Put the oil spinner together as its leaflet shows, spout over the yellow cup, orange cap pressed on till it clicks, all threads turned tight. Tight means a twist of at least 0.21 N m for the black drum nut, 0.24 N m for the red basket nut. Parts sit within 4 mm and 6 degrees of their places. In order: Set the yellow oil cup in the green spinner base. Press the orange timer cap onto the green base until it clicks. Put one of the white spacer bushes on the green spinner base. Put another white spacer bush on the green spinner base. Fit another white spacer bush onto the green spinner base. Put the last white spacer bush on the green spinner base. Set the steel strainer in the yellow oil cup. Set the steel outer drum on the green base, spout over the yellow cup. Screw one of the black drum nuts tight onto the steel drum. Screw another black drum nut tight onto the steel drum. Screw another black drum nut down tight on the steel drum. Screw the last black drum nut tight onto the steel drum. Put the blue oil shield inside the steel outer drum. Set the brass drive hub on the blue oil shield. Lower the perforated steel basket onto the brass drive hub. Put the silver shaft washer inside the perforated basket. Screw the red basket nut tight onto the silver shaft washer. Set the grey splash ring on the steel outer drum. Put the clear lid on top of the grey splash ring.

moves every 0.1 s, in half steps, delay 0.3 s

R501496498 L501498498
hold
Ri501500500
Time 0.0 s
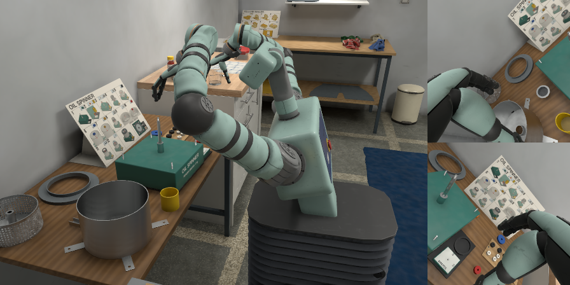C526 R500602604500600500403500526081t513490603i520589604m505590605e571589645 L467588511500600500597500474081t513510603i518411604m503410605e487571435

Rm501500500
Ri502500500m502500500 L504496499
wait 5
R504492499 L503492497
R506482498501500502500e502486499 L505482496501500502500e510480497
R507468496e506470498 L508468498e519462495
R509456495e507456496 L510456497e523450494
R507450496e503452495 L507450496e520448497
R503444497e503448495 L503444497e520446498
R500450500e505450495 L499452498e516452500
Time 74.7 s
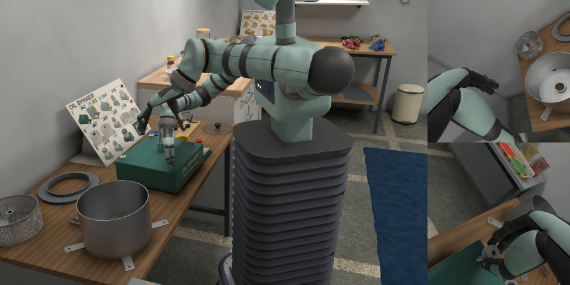C526 R458656541500600501497501400014t513525604i521552605m505551605e484626630 L466590459500600500599500514081t513510603i518411604m503410605e554546425

hold
R502508501
R502520501
R500524502
R500520502
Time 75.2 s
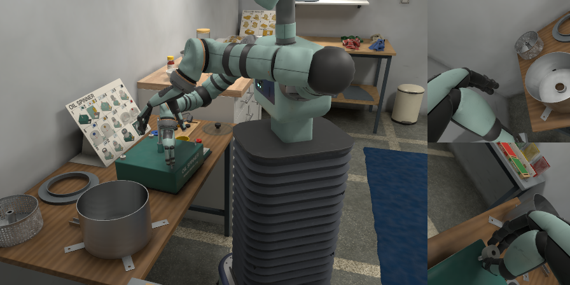C526 R458658541500600500497500400014t513525604i521552605m505551605e484627630 L466590459500600500599500514081t513510603i518411604m503410605e554546425

R502510501
hold
Rt502512497i498494498
Rt502513497i498493498m500494498
Rt502511497i499494498m500495498
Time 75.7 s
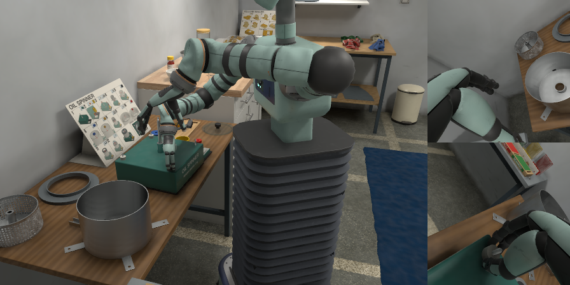C526 R458663541500600500497500400014t513524604i521552605m505551605e486629630 L466590459500600500599500514081t513510603i518411604m503410605e554546425

Rt500504499i500498499m500499499
Rt500499500i501500500m500501500
Rt500499500i500501500m500502500
Rt500498500i500502500m500502500
Rt500498500i500503500m500503500
Rt500495500i500507500m500507500
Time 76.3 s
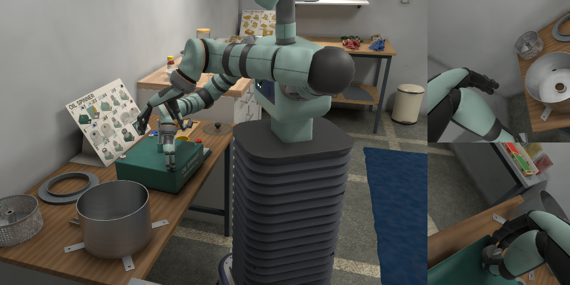C526 R458663541500600500497500400016t513523604i521552605m505552605e487629630 L466590459500600500599500514081t513510603i518411604m503410605e554546425

Rt500494500i499508500
Rt500493500i499507500
Ri499505500
Rt500498500
Rt500502500i500501500
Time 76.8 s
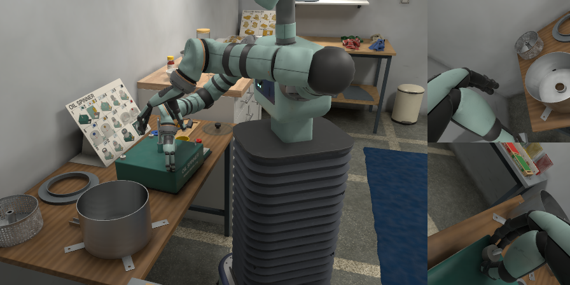C526 R458663541500600501497501400028t513518604i520559605m505559605e487629630 L466590459500600500599500514081t513510603i518411604m503410605e554546425

Rt500506500i500499500m500499500
Rt501512498i500496500m500496499
Rt501515497i500493499m500494498
R500496502
R501476504t499494501i500501500m500504501
R502454510500500500500t499491502i500504501m500507502
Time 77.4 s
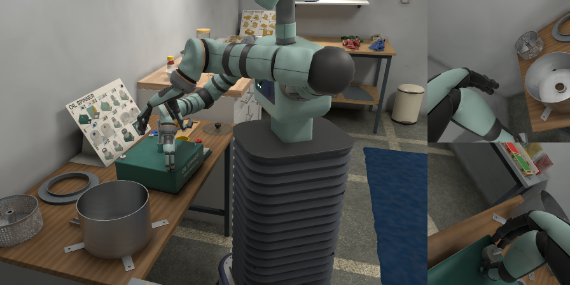C526 R458663541500600500497500400029t513518604i520562605m505559605e487629630 L466590459500600500599500514081t513510603i518411604m503410605e554546425

R502446534t499489502
R503452563t500496501e501476553
R505466585e518480572
R507482601t500502499e531478583
R506494608e542476584
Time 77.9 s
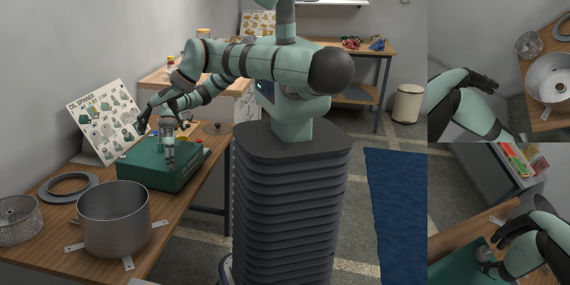C526 R458655544500600501497501400030t512518605i520560605m505560605e484625634 L466590459500600500599500514081t513510603i518411604m503410605e554546425

R506500608e547476581
R506506606501498498500e552474576
R504510606502494500500e554472569
R506512606502492500500
R506514608501492498500
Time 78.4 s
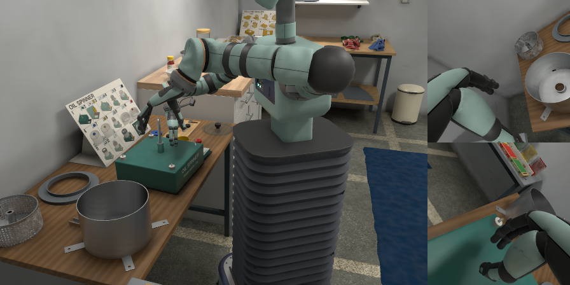C526 R459651571500600500497500400030t512518604i520560605m505561605e494619656 L466590459500600500599500514081t513510603i518411604m503410605e554546425

R506512606500490500500
R504512606500490500500e549472539
R502514607502490500500e543476531
R500516607502490500500e537476526
R499516605502490500500e530478519
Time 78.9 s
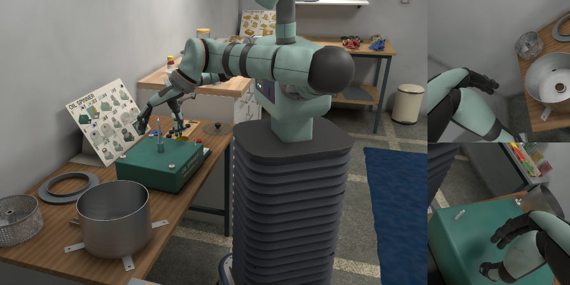C526 R460655600500600500504500400030t512518604i520560605m505561605e509610673 L466590459500600500599500514081t513510603i518411604m503410605e554546425

R499516605502490500500e522482515
R497516606502490500500
R497516606502490500500
R497518606502490500500
R499520603502492500500
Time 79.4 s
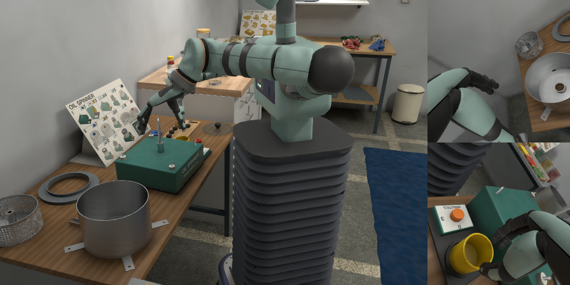C526 R460659629500600500514500401030t512518604i520560605m505561605e520604680 L466590459500600500599500514081t513510603i518411604m503410605e554546425

R499520603502494500500
R499522603502496500500
R498528599
R500532591
R501534564
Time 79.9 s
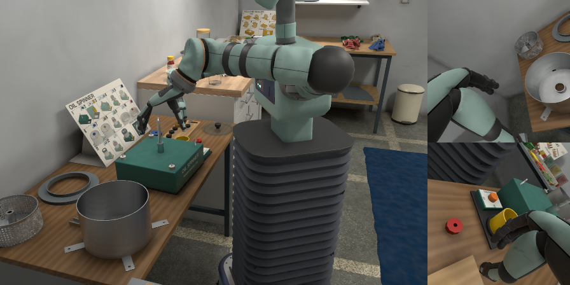C526 R459664655500600500521500402030t512518604i520560605m505561605e520602681 L466590460500600500599500514081t513510603i518411604m503410605e554546425

R502534534
R501520514
R503504503
hold
hold
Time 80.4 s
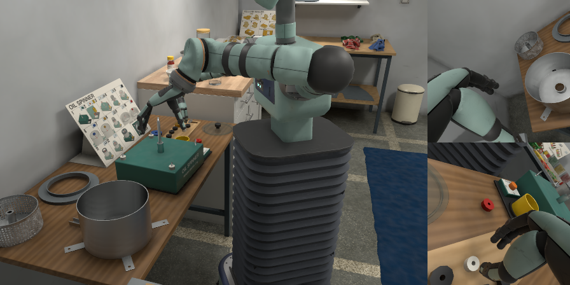C526 R458674678501600500522500403030t512518604i520560605m505561605e514606677 L466590460500600500599500514081t513510603i518411604m503410605e554546425

hold
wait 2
R501496498
hold
hold
R501514498498500500500
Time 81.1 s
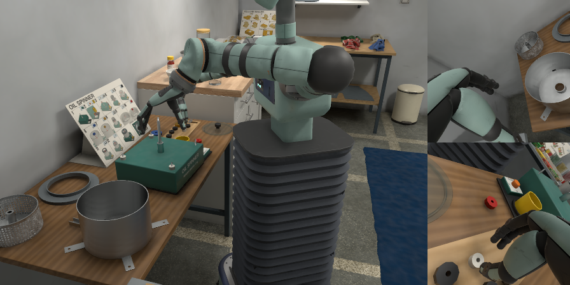C526 R458675678501600501522501403030t512518604i520560605m505561605e513607676 L466590460500600500599500514081t513510603i518411604m503410605e554546425

R499530496
R499532496
R501528498t500502500i500498500m500497500
R502526500t500504500i500496500m500495500
R502522500
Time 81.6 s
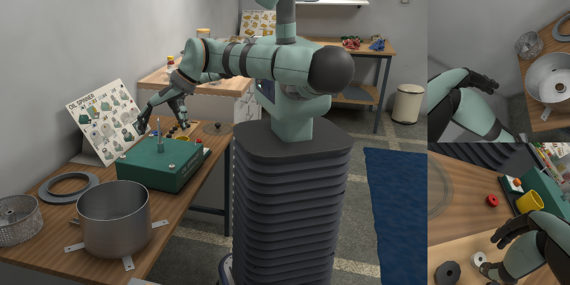C526 R458677678500600500522500403030t512518604i520560605m505561605e512609675 L466590460500600500599500514081t513510603i518411604m503410605e554546425

R504514499t500504500i500496500m500495500
Rt500503500i500496500m500495500
Rt500503500i500496500m500495500
Rt500503500i500496500m500495500
Rt500499500i500496500m500501500
